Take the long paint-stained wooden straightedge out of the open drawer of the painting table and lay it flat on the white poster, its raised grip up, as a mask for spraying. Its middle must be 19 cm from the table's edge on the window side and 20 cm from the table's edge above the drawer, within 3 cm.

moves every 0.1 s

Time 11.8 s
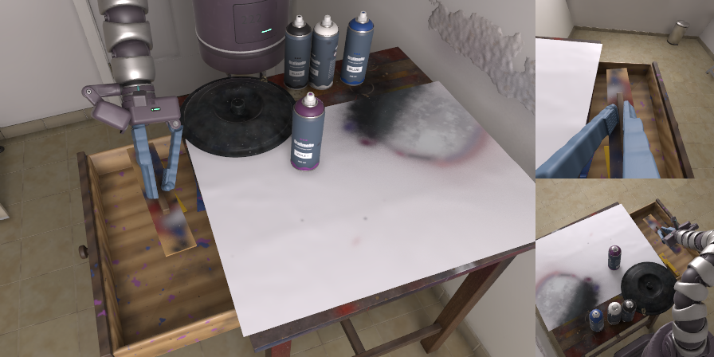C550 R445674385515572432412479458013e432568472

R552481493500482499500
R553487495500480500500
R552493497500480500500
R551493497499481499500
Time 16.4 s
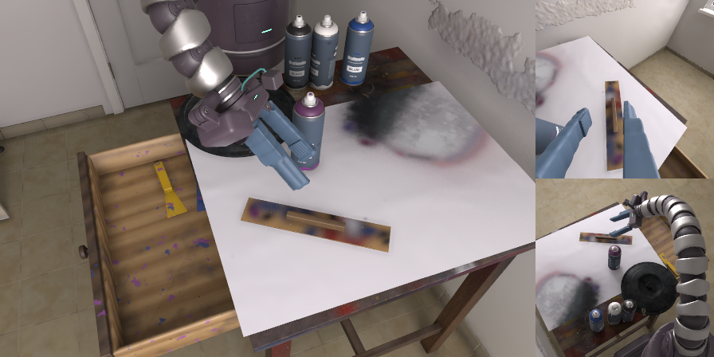C550 R514652373561572466472480406070e466554443

hold
R501498501
hold
hold
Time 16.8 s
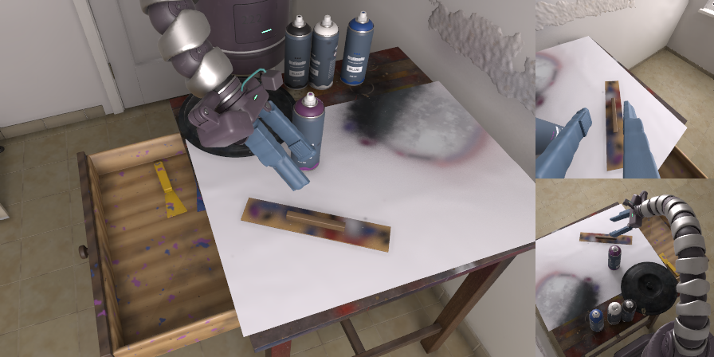C550 R514652373561572466472480406070e466554443

hold
hold
hold
hold
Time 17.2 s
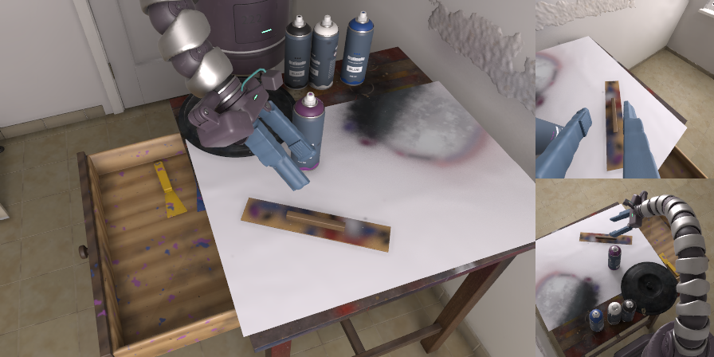C550 R514652373561572466472480406070e466554443

done
